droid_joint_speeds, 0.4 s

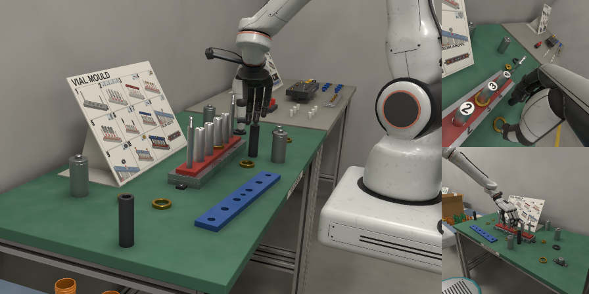R joints 20 8 124 -66 41 85, 521 -262 134, 1 -1 -100, 31 -95 1, 65, tips 22 23 176, 30 110 178, 6 110 178, -17 111 173, -39 114 155. Torso joints 507. Base. Camera 31 1015 480, 38 -88 -30, -91 -41 5

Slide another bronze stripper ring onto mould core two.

[-0.10, 0.27, -0.08, -0.12, 0.41, 0.59, 0.52, 0.000, 0.000, 0.000, 0.000, 0.000, 0.000, 0.000, 0.000, 0.000, 0.000, 0.000, 0.000, 0.000, 0.000, 0.000, 0.000, 0.000, 0.000, 0.000]
